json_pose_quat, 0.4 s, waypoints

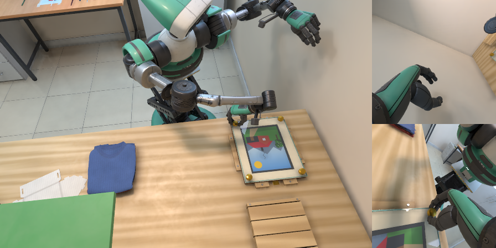R 485 33 38, 0 -1 -100, -89 -46 0, 17, tips 15 31 124, 24 62 126, 6 63 126, -10 40 59, -21 40 53. L 505 366 330, 72 24 -65, -68 42 -60, 43, tips 15 -18 125, 24 -76 125, 6 -76 125, -10 -41 66, -21 -39 60. Base. Camera 877 -460 922, -49 28 -82, 58 82 -6
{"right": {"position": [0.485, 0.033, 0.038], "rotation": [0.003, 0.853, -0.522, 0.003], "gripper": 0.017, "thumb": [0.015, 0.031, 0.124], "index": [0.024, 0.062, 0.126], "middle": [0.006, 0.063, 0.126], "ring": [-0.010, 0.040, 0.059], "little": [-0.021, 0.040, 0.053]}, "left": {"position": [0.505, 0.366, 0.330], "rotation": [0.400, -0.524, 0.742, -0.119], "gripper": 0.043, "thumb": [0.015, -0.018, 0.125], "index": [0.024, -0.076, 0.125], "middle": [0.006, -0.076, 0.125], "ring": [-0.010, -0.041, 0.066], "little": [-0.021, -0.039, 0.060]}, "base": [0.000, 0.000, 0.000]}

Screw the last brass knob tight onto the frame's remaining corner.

{"right": {"rotation": [0.002, 0.534, -0.845, 0.002], "gripper": 0.002, "thumb": [0.017, 0.052, 0.117], "index": [0.022, 0.051, 0.122], "middle": [0.006, 0.052, 0.121], "ring": [-0.010, 0.042, 0.056], "little": [-0.021, 0.041, 0.052]}, "left": {"position": [0.504, 0.366, 0.330], "thumb": [0.015, -0.017, 0.125]}}
